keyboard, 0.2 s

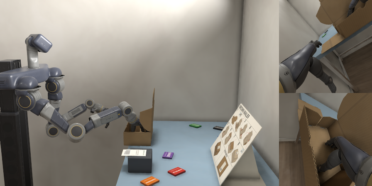R -9 621 1724, 2 100 0, 70 -2 71, 94, tips 15 -8 124, 20 98 126, 3 104 124, -13 99 121, -28 100 105. L -157 618 2002, 44 90 -4, -89 44 7, 96, tips 15 36 106, 21 -130 107, 3 -130 108, -12 -131 104, -31 -125 84. Base. Camera 1486, 0 20 98, 100 1 0

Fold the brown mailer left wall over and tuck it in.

R> x15 thumb -1 1 -1 middle 0 1 -1 L> d1 f46 w4 l2
